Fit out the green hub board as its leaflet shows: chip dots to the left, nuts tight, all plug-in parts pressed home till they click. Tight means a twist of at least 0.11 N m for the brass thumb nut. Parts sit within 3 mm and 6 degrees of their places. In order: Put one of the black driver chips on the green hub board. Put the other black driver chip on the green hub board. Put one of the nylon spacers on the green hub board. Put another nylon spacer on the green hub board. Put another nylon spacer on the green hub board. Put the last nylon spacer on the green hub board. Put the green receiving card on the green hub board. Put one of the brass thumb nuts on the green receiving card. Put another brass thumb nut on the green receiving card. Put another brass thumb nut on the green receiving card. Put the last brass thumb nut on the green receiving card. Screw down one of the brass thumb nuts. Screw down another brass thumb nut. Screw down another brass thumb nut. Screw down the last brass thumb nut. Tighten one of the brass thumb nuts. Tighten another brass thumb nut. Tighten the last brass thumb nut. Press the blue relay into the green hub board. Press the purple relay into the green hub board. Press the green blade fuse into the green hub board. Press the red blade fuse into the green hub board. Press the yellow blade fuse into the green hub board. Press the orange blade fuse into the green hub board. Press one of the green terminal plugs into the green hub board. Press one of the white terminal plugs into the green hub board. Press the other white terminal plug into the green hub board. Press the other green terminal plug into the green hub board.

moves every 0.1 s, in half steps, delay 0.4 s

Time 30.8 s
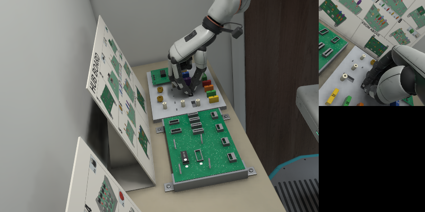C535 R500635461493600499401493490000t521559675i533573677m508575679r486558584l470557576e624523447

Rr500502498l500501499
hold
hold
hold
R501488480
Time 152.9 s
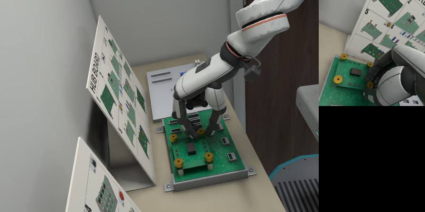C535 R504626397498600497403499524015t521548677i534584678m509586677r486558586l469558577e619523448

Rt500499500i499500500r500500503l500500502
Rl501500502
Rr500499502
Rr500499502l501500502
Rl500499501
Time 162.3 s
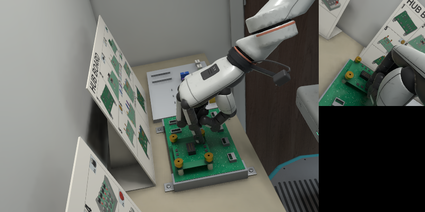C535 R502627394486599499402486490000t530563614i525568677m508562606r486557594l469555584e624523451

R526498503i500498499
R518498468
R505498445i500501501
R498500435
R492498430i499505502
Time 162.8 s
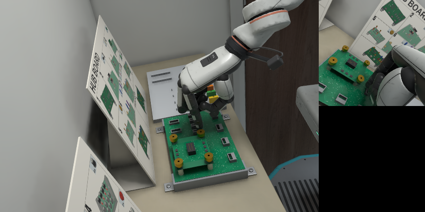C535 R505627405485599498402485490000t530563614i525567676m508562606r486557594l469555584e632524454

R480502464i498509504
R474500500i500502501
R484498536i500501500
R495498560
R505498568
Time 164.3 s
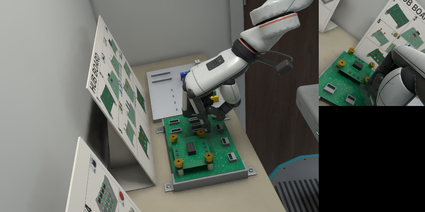C535 R506627396485599499402485490000t529561614i526562675m508562606r486557594l469555584e628524454

R497498559
R506496563
R507500562i501497499
R507500536
Ri501496499
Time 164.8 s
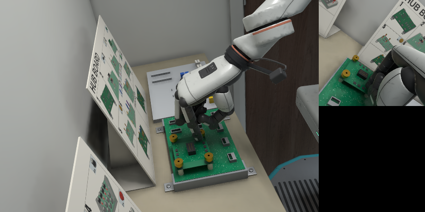C535 R502627396485599498402485489000t530563614i523575679m508562606r486557594l469555584e625523452

Ri500497499
hold
R503498502
R519500505
R533500501
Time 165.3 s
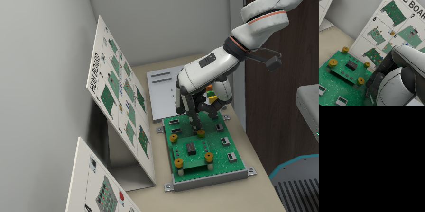C535 R503627404485599498402485490000t530563614i525568677m508562606r486557594l469555584e629524453

R523498475
R504498447
R491500434
R486498438
R475500467i499507503
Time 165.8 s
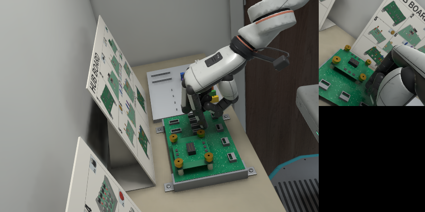C535 R507627402485599498402485490000t530563614i524568677m508562606r486557594l469555584e632524455

R469500503i500502501
R481500536
R497498559
R507498567
R513500567i500494498
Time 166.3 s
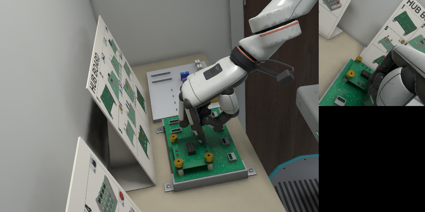C535 R502627392486599499402486490000t530563614i524569677m508562606r486557594l469555584e623523451

R527498534i500494498
R534498499i500498499
R523500468
R504500447
R492500437
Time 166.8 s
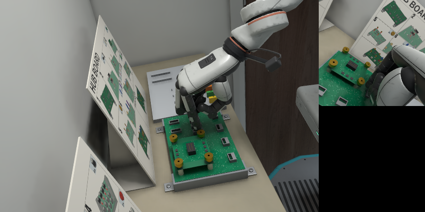C535 R504627405485599498402485490000t530563614i524568677m508562606r486557594l469555584e631524454

R486498438i500501501
R475500467
R469500503i500502501
R480500538i499503501
R498498560
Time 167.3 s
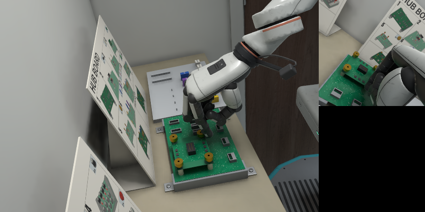C535 R505627392485599499402485490000t530563614i525566676m508562606r486557594l469555584e625523453

R507496567
R513500567
R527500537i501494498
R536498500
R523498468
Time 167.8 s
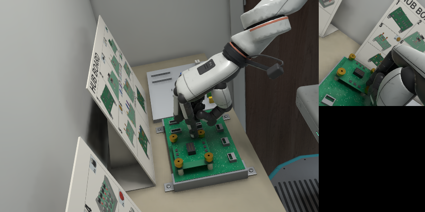C535 R501627401486599498402485490000t530563614i523574679m508562606r486557594l469555584e627524452

R504500447
R493500435
R487498430
R475502464i499506503
R469502503i500501501
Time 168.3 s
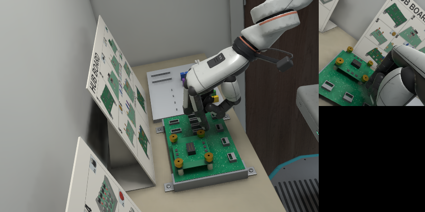C535 R507627401485599499402485491000t530563614i525563675m508562606r486557594l469555584e630524455

R481498536
R498498557
R506498563i500499500
R510502562
R508498535
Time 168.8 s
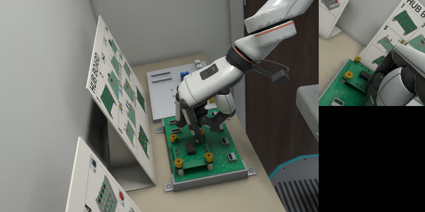C535 R501627394486599499402486490000t530563614i525568677m508562606r486557594l469555584e623523451

R503498512
Ri500502501
hold
R499496502
R490486500
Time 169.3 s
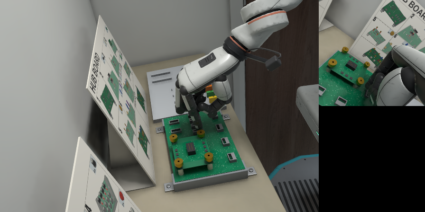C535 R503627405485599498402485490000t530563614i525566676m508562606r486557594l469555584e629524453

R476476498
R453476495
R437484493
R437500493
R450512496
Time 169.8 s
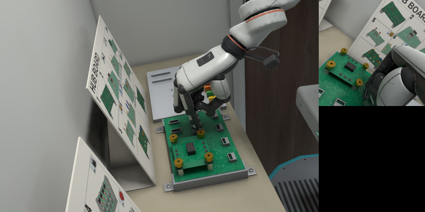C535 R500624404485599498402485490000t530563614i525568677m508562606r486557594l469555584e628524452

R470518499
R489518501
R499512502
hold
hold
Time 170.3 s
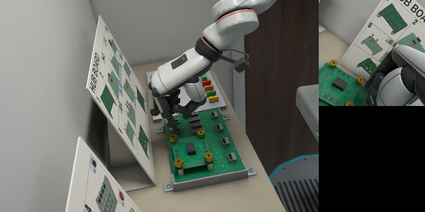C535 R486625402487599499401487490000t530563614i525568677m508562606r486557594l469555584e615523447

hold
R517498504
R530498501
R522498476
R504498447
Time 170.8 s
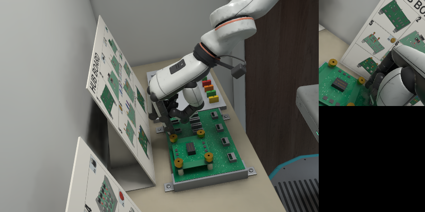C535 R486627402486599498402486490000t530563614i525568677m508562606r486557594l469555584e614523446

R496500435
R490498433i499505502
R479500463i499506502
R476500498i499503501
R484498536i500502500
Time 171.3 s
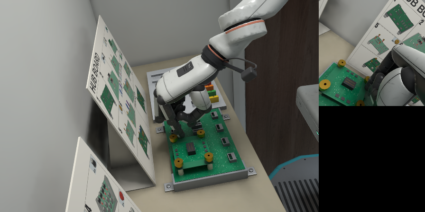C535 R489627394485599499402485490000t530563614i526560674m508562606r486557594l469555584e614523446

R497498559i499502501
R503496569
R511500570i500497499
R520498539
R526498503i500498499
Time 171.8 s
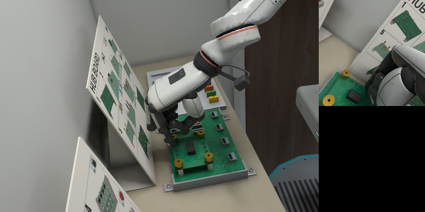C535 R485627394485599498402485489000t530563614i524574679m508562606r486557594l469555584e611524445

R518498468
R505498445
R498500435i500497499
R493500425i499503502
R480502461i499506503
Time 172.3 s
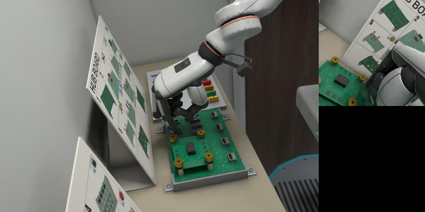C535 R489627401485599498402485490000t530563614i524569677m508562606r486557594l469555584e616523447

R474500500i499503501
R481498536i500503501
R497496559
R505496568
R511500573i500497499
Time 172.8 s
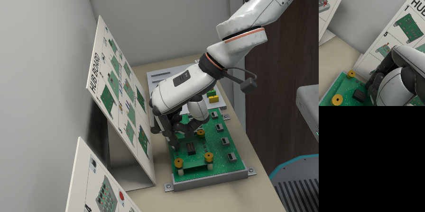C535 R486627390486599499402486490000t530563614i525566676m508562606r486557594l469555584e610524443

R523500539i500494498
R527498504
R521500468
R507498444
R498500435
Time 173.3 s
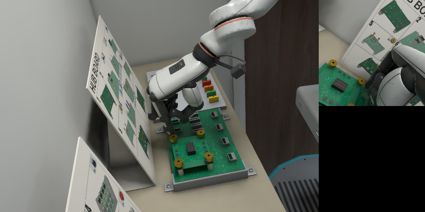C535 R487627404485599498402485490000t530563614i525567676m508562606r486557594l469555584e615523447

R492500427i499503501
R477500458i499504502
R473500499i499503501
R483498537i499504501
R497496562
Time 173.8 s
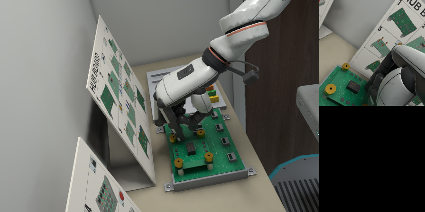C535 R489627391485599499402485490000t529562614i525564676m508562606r486557594l469555584e612524445

R503496569i500499500
R511500570i502491497
R521500537i502490497
R526498503i500499500
R519498467
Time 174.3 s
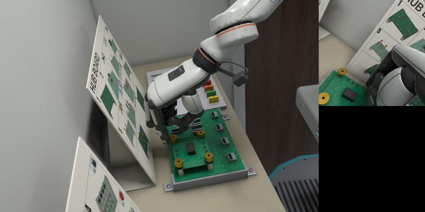C535 R485627399486599498402485490000t530563614i523574679m508562606r486557594l469555584e612523445

R507498444i499502501
R498500435
R491498431i499506502
R479500463i499507503
R473500499i499503501
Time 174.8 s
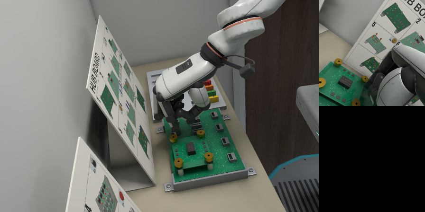C535 R489627399486599499402486490000t530563614i526561674m508562606r486557594l469555584e615523447

R484498536
R497498559
R505498568i500499500
R511500570i501496499
R520498539i501494498
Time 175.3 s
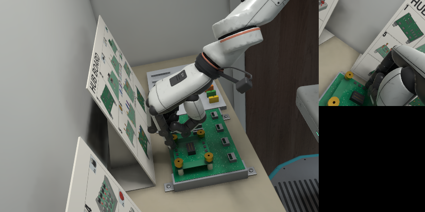C535 R485627392486599499402486490000t530563614i524568677m508562606r486557594l469555584e610524444

R526498503i500498499
R519500467i500499500
R505498445
R498500435i500500501
R493498425
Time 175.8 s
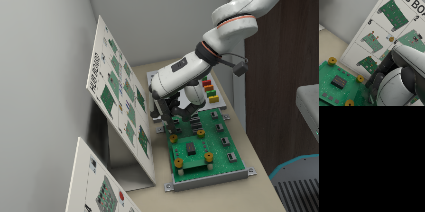C535 R488627403485599498402485490000t530563614i524568677m508562606r486557594l469555584e616523447

R480498458i498510504
R473500499i499503501
R483500537i500501500
R497498559i500499500
R505496568
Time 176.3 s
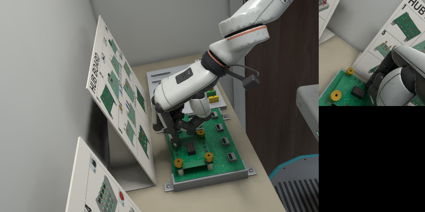C535 R487627389485599499402485490000t530563614i524568677m508562606r486557594l469555584e611524444

R511498570i501491497
R520498539i501491497
R526498503i500498500
R518500468
R505498445i500501501
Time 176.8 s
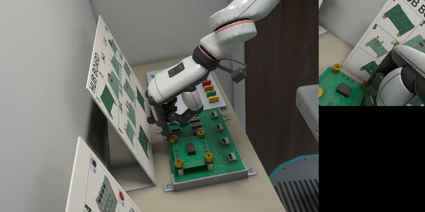C535 R485627402486599498402485490000t530563614i524569677m508562606r486557594l469555584e614523446

R498500435
R494498424i499506502
R481500457i498511504
R473500499i499503501
R481500536
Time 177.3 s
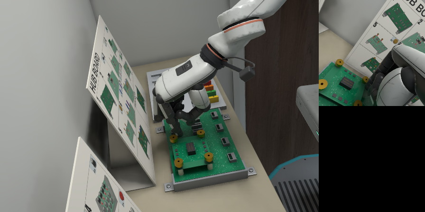C535 R489627395485599498402485490000t530563614i526559673m508562606r486557594l469555584e614523446

R497498559i500499500
R506496563i500498499
R508500560
R505500535
R503498512i501497499
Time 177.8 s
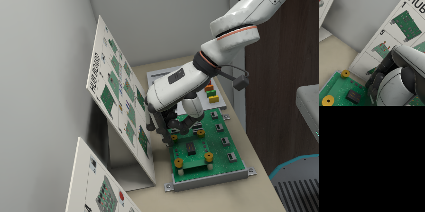C535 R484627395485599498402485489000t530563614i523574679m508562606r486557594l469555584e611524444

Ri500497499
Ri500498500
R504498501
R520498503i500502501
R534500499i500503501
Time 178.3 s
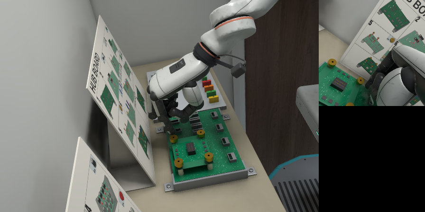C535 R485627403485599498402485490000t530563614i525566676m508562606r486557594l469555584e614523446

R526500474
R505498445
R493500435
R484498436i499505502
R474500469i498507503
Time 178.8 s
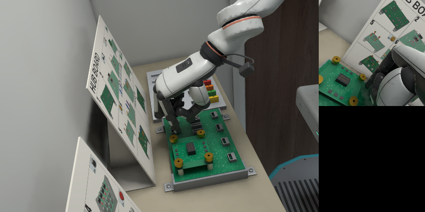C535 R490627401485599498402485490000t530563614i525568677m508562606r486557594l469555584e617523448

R470500502i499501500
R481498536
R498496557
R507496567
R515500571i500498500
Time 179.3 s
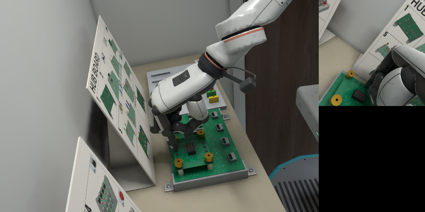C535 R485627390486599499402486490000t530563614i524567677m508562606r486557594l469555584e609524443

R530500537i501497499
R536498500i500501500
R523498468
R505498445i500498500
R494500437i500500501
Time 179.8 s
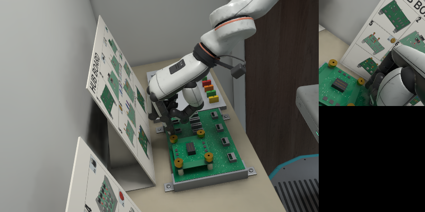C535 R487627403485599498402485490000t530563614i524568677m508562606r486557594l469555584e616523447

R486498435
R474500469i499507503
R469500503i500501500
R483498537
R499498558
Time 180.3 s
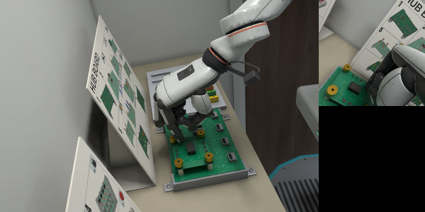C535 R489627390485599499402485490000t530563614i525567677m508562606r486557594l469555584e612524445

R507498567i500498499
R513500570i500497499
R527498537i500495499
R534498502i500496499
R523500468i500497499
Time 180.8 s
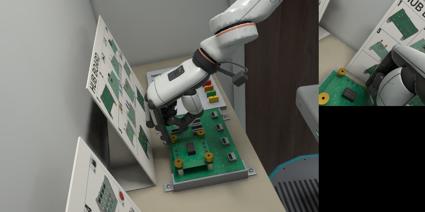C535 R485627399486599498402485490000t530563614i524575679m508562606r486557594l469555584e612524445

R505498445i500498499
R493500435
R486500428
R474500462i499508503
R469500501i500502501
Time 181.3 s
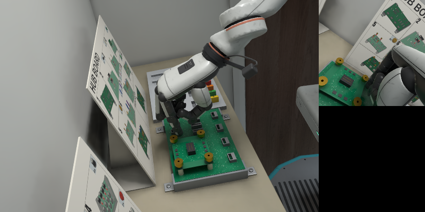C535 R490627399485599500402485491000t530563614i525564675m508562606r486557594l469555584e616523447

R482498539
R498496557
R507496562i500498499
R510500562
R508500535i501490497
